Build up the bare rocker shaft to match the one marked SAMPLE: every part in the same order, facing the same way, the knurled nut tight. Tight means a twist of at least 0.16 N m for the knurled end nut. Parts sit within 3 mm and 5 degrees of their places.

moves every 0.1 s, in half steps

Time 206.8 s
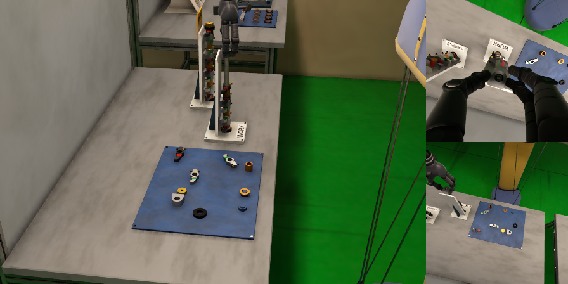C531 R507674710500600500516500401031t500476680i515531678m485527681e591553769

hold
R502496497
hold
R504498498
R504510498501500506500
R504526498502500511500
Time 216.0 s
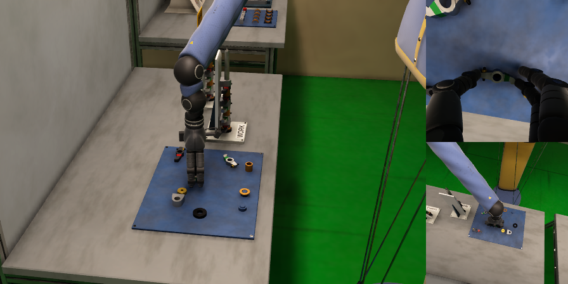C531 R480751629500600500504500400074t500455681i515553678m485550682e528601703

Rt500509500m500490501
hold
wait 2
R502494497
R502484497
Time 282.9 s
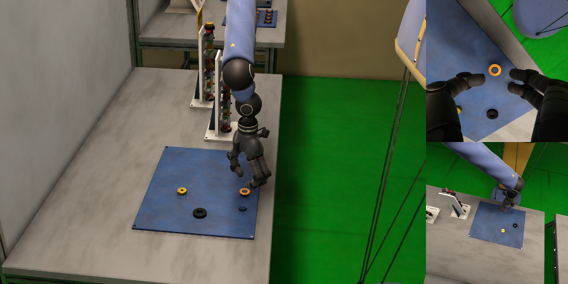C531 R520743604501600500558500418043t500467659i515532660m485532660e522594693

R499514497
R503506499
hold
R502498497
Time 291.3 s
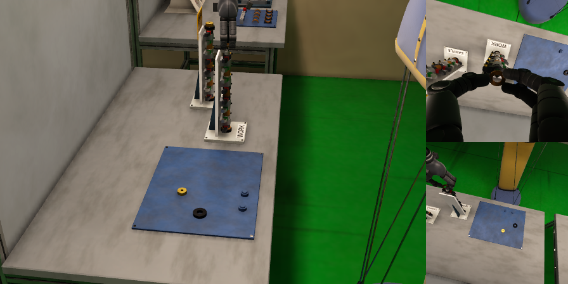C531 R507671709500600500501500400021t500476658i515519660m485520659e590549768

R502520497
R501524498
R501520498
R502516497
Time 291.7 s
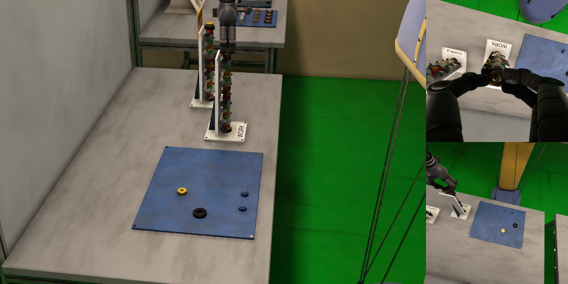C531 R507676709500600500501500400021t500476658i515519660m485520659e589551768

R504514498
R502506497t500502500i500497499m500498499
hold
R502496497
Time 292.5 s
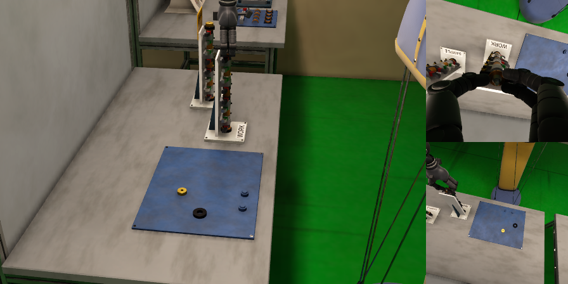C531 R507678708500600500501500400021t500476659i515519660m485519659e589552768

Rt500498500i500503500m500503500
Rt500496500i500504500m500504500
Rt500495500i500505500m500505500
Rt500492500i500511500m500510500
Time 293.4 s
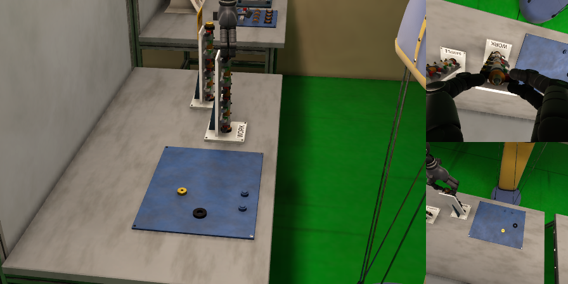C531 R507678708500600500501500400043t500466658i515532660m485532660e589552768

R516492498t500497501i500503501m500503501
R533486498
R550480497e536498514
R559480491
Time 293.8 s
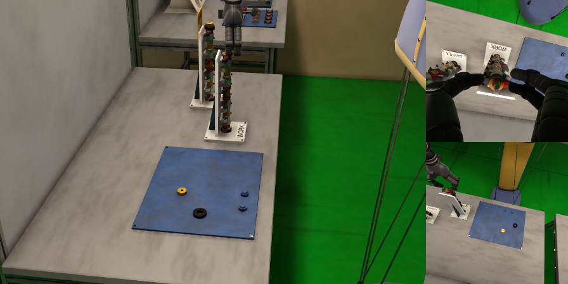C531 R513676709500600500501500400048t500464659i515534661m485534661e594552770

R547496462m500501500
R531518432
R505534412
R492542404e417506462
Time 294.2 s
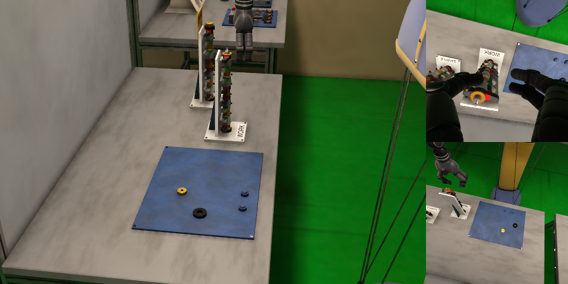C531 R520678699499600500501500400049t500463659i515534661m485535661e588553768

R489544401e411510453
R489544404e417516452
R488544406e419520449
R485542404
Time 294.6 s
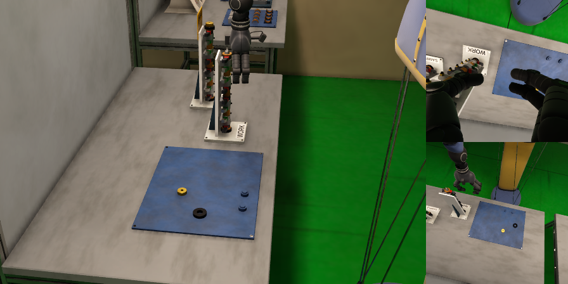C531 R516689678500600501501501400049t500463659i515534661m485535661e568555756

R480544403
R476544405
R474544406e424532430
R471544406e426530427
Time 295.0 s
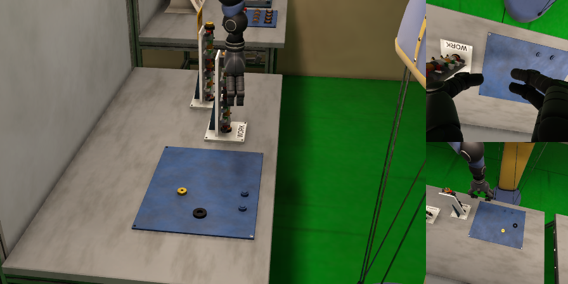C531 R511701655500600500501500400049t500463659i515534661m485535661e549561740

R470544408
R471544406
R471544409e443538424
R470544408e444536418
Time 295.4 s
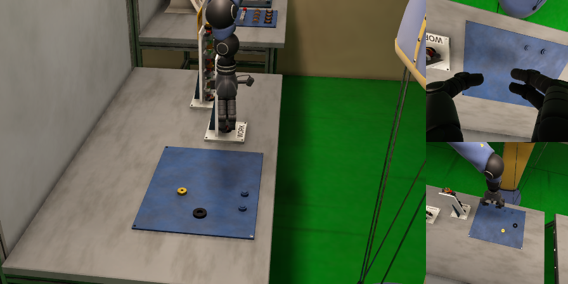C531 R505710637501600500501500400049t500463659i515534661m485535661e534569722

R470542408
R470542408
R470544408
R471544409e464544414
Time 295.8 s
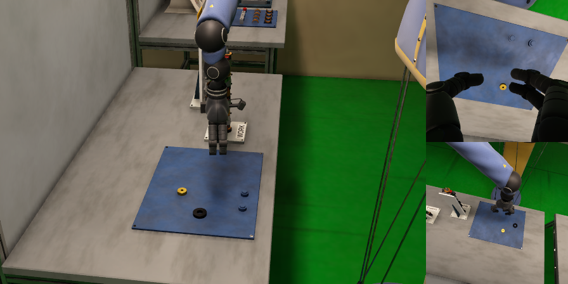C531 R498720617501600500501500400049t500463659i515534661m485535661e523579703

R471544409e465540407
R473544407e469542405
R470544408e476544410
R470544411e480544410
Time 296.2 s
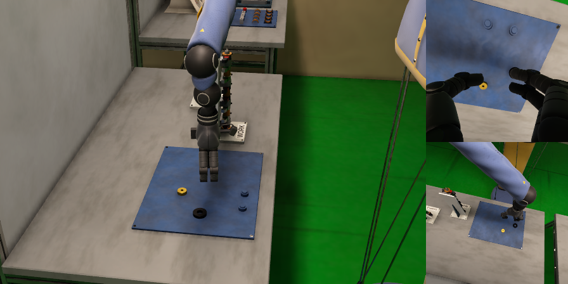C531 R490732594501600500502500400049t500463659i515534661m485535661e516587682

R474544420
R479546433
R487546455
R495540478
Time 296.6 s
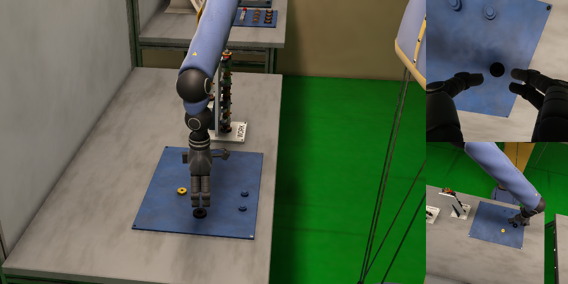C531 R485742580501600500501500400049t500463659i515534661m485535661e514596666

R500528493
R503516499
hold
hold
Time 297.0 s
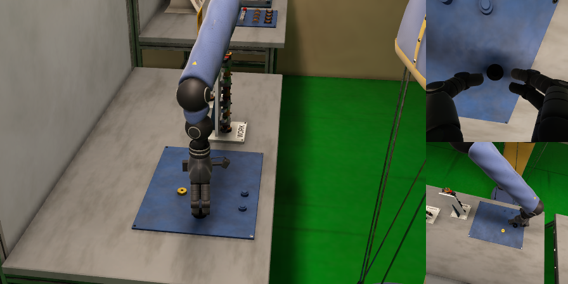C531 R485747579500600500502500400049t500463659i515534661m485535661e515600664

hold
R501498498
hold
R500498500
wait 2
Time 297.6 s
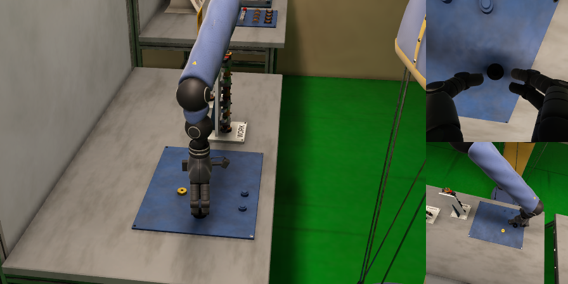C531 R485747579500600500502500400049t500463659i515534661m485535661e515600665

hold
R500512500
R498526503
R499532504e503520485
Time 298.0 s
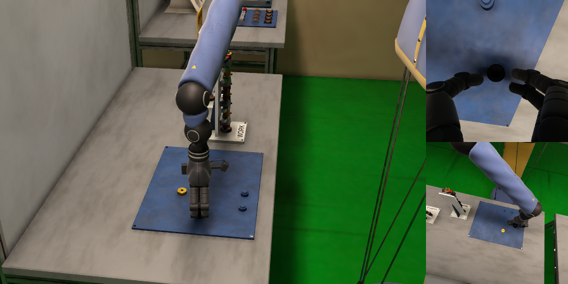C531 R484751580500600500502500400049t500463659i515534661m485535661e515602664

R501530503
R503524499
R502514497
R499502497
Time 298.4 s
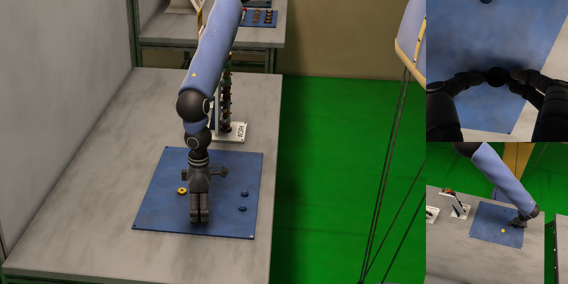C531 R484756580500600500502500400049t500463659i515534661m485535661e516605662

hold
R503498499
hold
Rt500504499i500496499m500496499
Rt500505499m500495499
hold
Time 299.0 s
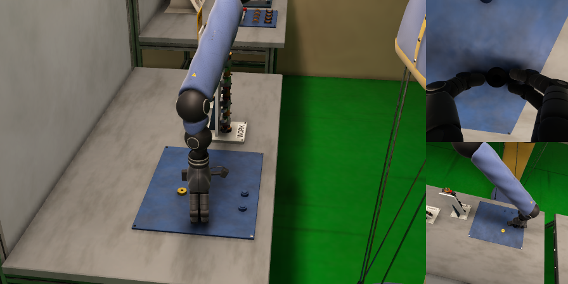C531 R484756580500600500502500400042t500467659i515531660m485532660e516605662

Rt500504500i500495500m500494500
Rt500506500i500495500m500495500
Ri500495500m500495500
Rt500499500i500495500m500495500
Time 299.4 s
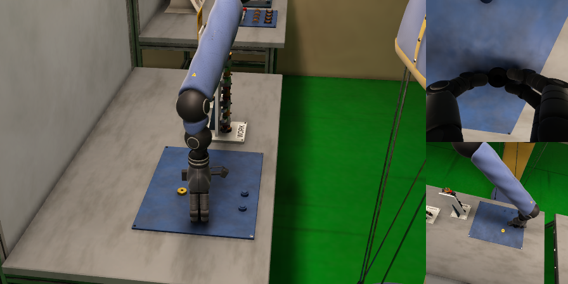C531 R484756580500600500502500400033t500472659i515527660m485526660e516605662

Ri500500501m500498500
Rt500500499i500499499m500499499
Rt500503499i500499499m500499499
Rt500502499i500499499
Rt500502500i500498500
Rt500502500m500498500
Rm500498499
Ri500498499
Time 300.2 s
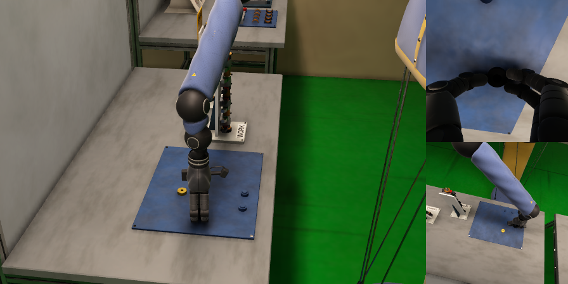C531 R484756580500600500502500400032t500471658i515526660m485525660e516605662

R501496498t500503499i500497499m500497499
R501488498t500506498i500495498m500494498
R501478498t500510496i500492496m500492496
R502464501i500491496m500491496
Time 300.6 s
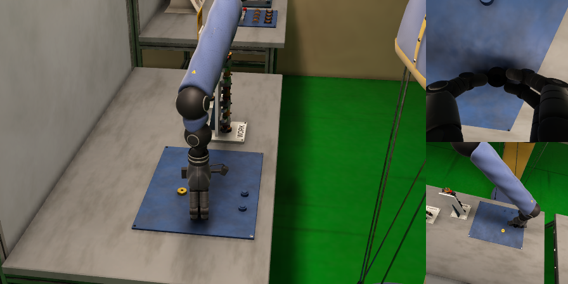C531 R484753580500600500502500400032t500471659i515525660m485525660e516603663

R504452505t500512495m500490496
R506438521t500513494i500490496e495460530
R508428539501500498500t500514494i500489496m500489496e496450545
R512424558e501446563
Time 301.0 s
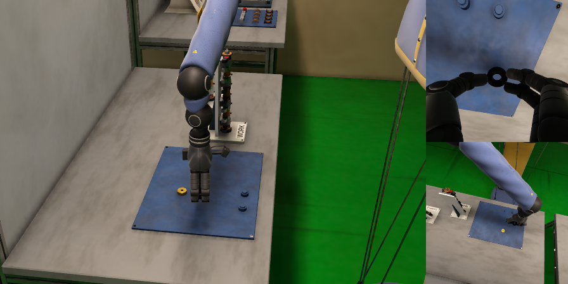C531 R485739587500600500502500400031t500471659i515526660m485525661e515594671

R517428572i500489495m500489495e511448582
R516428580e516450585
R515430579e517448579
R516430578
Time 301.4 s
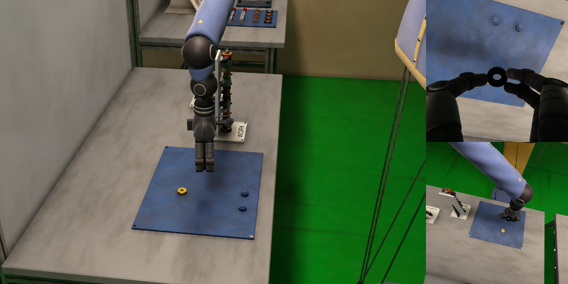C531 R488726602499600500502500400031t500471659i515526661m485525661e518582689

R517428579
R517428579
R515428579e535446578
R516428580e536446572
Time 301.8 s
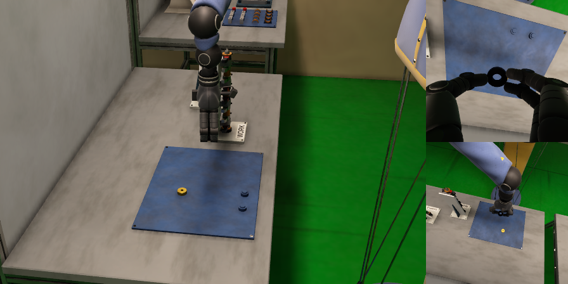C531 R491709622499600500502500400031t500471659i515526661m485525661e525571708

R516428578
R516428578
R516430580
R516430580e553456569
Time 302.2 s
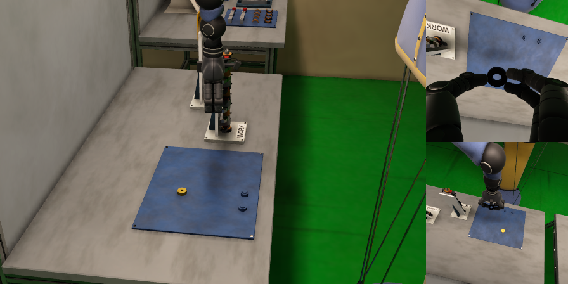C531 R494694640500600500502500400031t500472659i515526661m485525661e536560725

R516428578e555454565
R516428578e557458562
R516428578e562462562
R516432580e564466559
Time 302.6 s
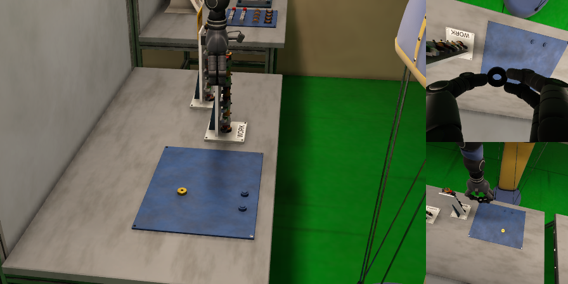C531 R498679657500600500502500400031t500472659i515526661m485525661e549550740

R517434583
R516440585
R517446590
R519456594e576486552
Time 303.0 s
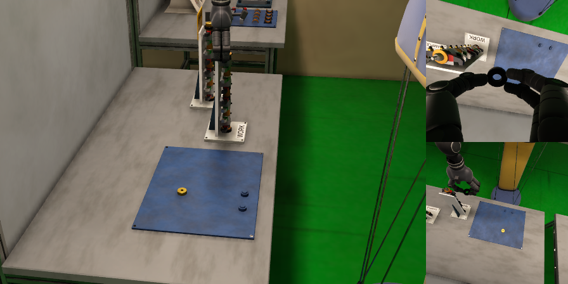C531 R501667677500600499502499400031t500472659i515526661m485525661e566545753

R520466597
R520476597
R520484600
R519496591e565510536
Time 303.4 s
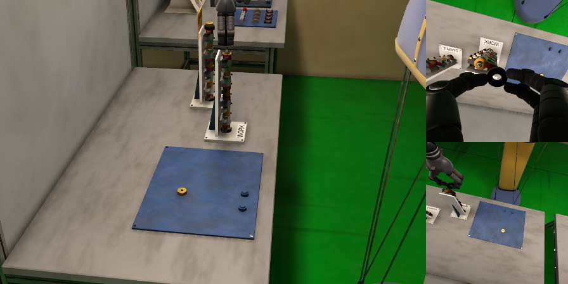C531 R505663700500600499502499400031t500471659i515525661m485525661e583546765

R516506578
R511518545
R506526516
R500520500
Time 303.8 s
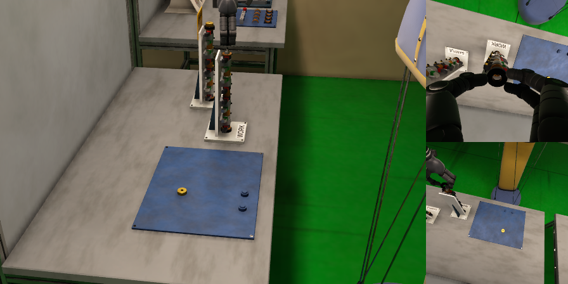C531 R507668709501600500501500400031t500471659i515525660m485525661e590548768

R501508496
R502500497
hold
hold
